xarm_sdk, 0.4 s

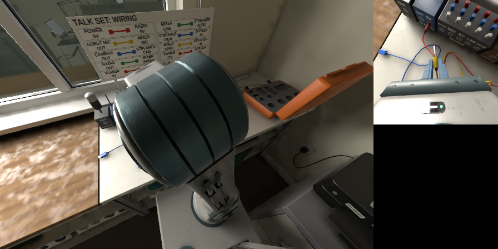R 476 203 98, 39 32 -87, 64 -77 1, 12. Base. Camera -3 126 547, 62 -21 -75, -32 -95 0
arm.set_servo_cartesian([476.3, 202.7, 98.4, 179.6, -30.1, 40.2])
arm.set_gripper_position(96)
base.move(0.0, 0.0, 0.0)

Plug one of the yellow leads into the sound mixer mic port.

arm.set_servo_cartesian([519.9, 212.1, 78.5, 179.6, -30.2, 12.0])
arm.set_gripper_position(1)
base.move(0.1, 0.0, 0.0)
